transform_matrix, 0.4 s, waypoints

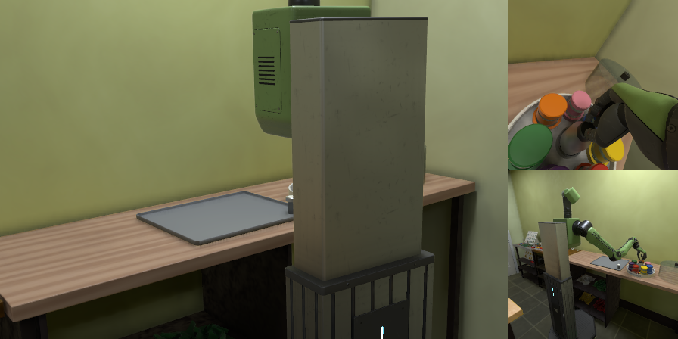R 573 -479 142, 0 0 -100, 46 -89 0, 12, tips 15 35 124, 25 61 126, 5 61 125, -10 40 62. Base. Camera -904 697 496, 84 -51 -21, -52 -85 -3
matrix: 0.887 0.461 0.001 0.573 0.461 -0.887 0.001 -0.479 0.001 -0.001 -1.000 0.142; gripper: 0.012; thumb: 0.015 0.035 0.124; index: 0.025 0.061 0.126; middle: 0.005 0.061 0.125; ring: -0.010 0.040 0.062
base: 0.000 0.000 0.000

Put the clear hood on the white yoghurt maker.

matrix: 0.783 0.622 -0.001 0.566 0.622 -0.783 -0.001 -0.403 -0.002 0.000 -1.000 0.181; gripper: 0.042; thumb: 0.015 0.018 0.125; index: 0.024 0.075 0.125; middle: 0.006 0.075 0.125; ring: -0.010 0.040 0.065
